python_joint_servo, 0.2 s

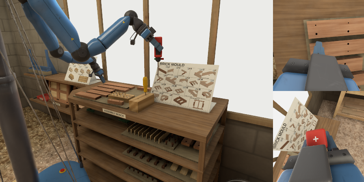R joints 5 22 104 -23 -88 27, 647 -351 386, 54 -43 -72, -62 -78 0, 46. L joints 22 15 61 6 -52 -13, 573 396 62, 43 9 -90, 20 -98 -1, 0. Torso joints 845. Base. Camera 32 -1132 455, 48 82 -30, 86 -51 -3
right.servo_j([0.079, 0.391, 1.812, -0.402, -1.532, 0.464])
right.gripper.move(0.046)
left.servo_j([0.386, 0.269, 1.070, 0.100, -0.902, -0.235])
left.gripper.move(0.000)
torso.move(0.845)
base.move(0.000, 0.000, 0.000)

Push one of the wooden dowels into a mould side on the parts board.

right.servo_j([0.074, 0.398, 1.806, -0.406, -1.536, 0.466])
right.gripper.move(0.037)
left.servo_j([0.386, 0.271, 1.071, 0.100, -0.917, -0.232])
torso.move(0.844)
